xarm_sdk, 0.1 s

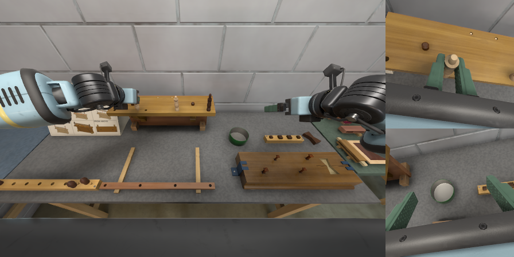R 506 -323 1115, 74 6 -67, 8 -100 0, 110. L 595 242 1094, 78 -4 -63, -5 -100 0, 17. Base. Head 0 47. Camera 143 0 1398, 68 0 -73, 0 -100 0
right.set_servo_cartesian([505.8, -323.1, 1115.3, 179.9, -48.2, 4.5])
right.set_gripper_position(850)
left.set_servo_cartesian([595.0, 242.4, 1094.3, -179.7, -51.2, -3.0])
left.set_gripper_position(134)
base.move(0.0, 0.0, 0.0)
head.move(0.0, 47.0)

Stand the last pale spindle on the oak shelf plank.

right.set_servo_cartesian([505.9, -322.9, 1115.1, 180.0, -48.2, 4.5])
left.set_servo_cartesian([613.9, 221.4, 1086.2, -179.6, -51.6, -3.2])
left.set_gripper_position(56)
base.move(-0.1, 0.0, 0.0)
